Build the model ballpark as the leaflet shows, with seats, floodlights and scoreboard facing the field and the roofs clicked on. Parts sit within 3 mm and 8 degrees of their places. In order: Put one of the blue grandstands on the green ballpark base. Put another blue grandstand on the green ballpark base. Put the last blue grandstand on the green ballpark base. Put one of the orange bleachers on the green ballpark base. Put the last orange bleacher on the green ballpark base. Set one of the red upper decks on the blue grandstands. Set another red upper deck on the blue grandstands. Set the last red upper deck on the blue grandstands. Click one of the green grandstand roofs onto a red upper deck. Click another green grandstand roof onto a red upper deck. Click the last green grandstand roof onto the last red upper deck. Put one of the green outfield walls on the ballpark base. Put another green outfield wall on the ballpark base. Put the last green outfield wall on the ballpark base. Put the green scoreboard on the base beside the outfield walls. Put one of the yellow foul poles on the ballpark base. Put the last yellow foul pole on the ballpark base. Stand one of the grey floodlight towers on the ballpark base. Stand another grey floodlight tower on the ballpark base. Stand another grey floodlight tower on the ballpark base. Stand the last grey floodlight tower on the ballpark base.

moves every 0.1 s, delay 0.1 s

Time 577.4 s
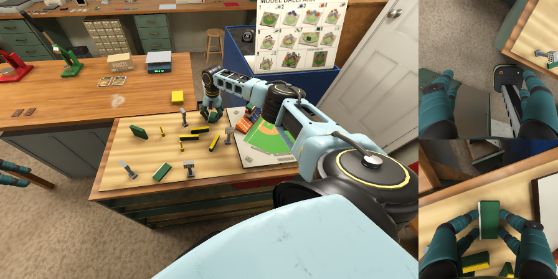C553 R504636389500600500598500482029t519478631i519524631m481523631r481478631e550567329 L380580274500600500585500553112t519566631i519434631m481434631r481566631e380557205 E468553

hold
hold
R502485499500498500500
R504469499500496500500
R511450499500491500500
R522440499500485500500
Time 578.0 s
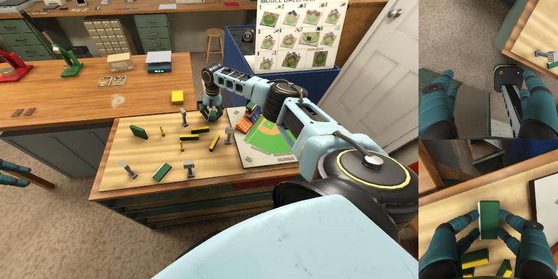C553 R504632389500600500599500484029t519479631i519524631m481523631r481478631e551565329 L380580274500600500585500553112t519566631i519434631m481434631r481566631e380557204 E468553

R538438499500480500500e536473500
R553444500499476500500
R566456500499473500500
R574467500499471500500
R579478500499469500500
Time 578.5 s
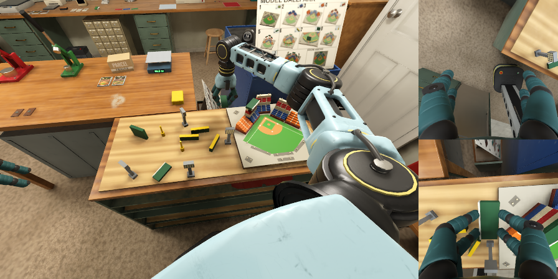C553 R519609389500600501599500512029t519479631i519524631m481523631r481478631e567556328 L380580274500600500585500553112t519566631i519434631m481434631r481566631e380557205 E468553

R582486501499469499500
R582493500499469499500
R582497500500470499500
R583500500500471500500
R582500501500473500500
